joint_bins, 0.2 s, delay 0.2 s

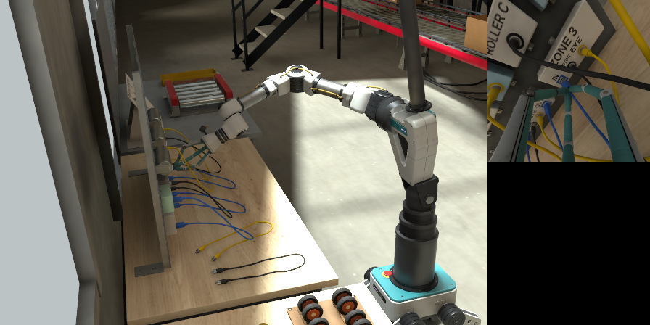R joints 119 53 -119 81 -127 27 54, 886 -352 90, 88 1 -47, -46 -5 -88, 2, tips 0 -5 198, 8 3 199, -7 3 199. Torso joints 211. Base. Camera 1006 1560 986, -18 -88 -43, -97 23 -7

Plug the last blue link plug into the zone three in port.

130 125 123 124 130 125 129 0 128 128 128 128 128 128 128 128 128 128 128 128 128
